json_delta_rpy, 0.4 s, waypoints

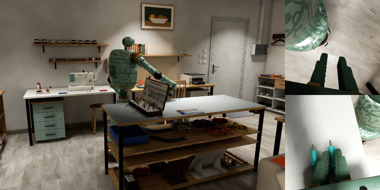R 302 -447 817, -61 12 -78, 20 98 0, 10. L 105 260 554, -19 0 -98, -1 100 0, 20. Base. Camera -1496 -2389 1404, 59 78 -20, 80 -60 1

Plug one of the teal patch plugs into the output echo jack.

{"right": {"position": {"x": 57.6, "y": -59.5, "z": 139.8}, "rotation": {"roll": -3.3, "pitch": -15.3, "yaw": 2.2}, "grip": 0.00}, "left": {"position": {"x": 0.0, "y": 0.0, "z": 0.2}}}
